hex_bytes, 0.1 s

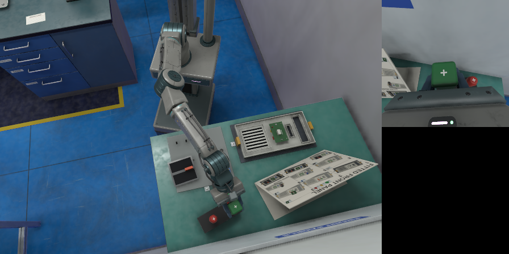R 138 940 44, 33 70 -63, -88 0 -47, 42. Base. Camera 1176, -3 93 37, 100 3 0

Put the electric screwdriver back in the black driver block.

7E9802811800800800BA9800800800
